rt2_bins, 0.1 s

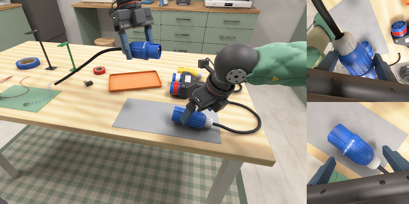R 569 51 865, 20 28 -94, 81 -59 0, 103. L 604 258 1020, -19 -29 -94, 84 -55 0, 71. Camera 142 34 1220, 74 29 -61, 36 -93 0

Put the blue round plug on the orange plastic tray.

0 125 124 143 128 128 128 16 139 143 128 128 128 131 163
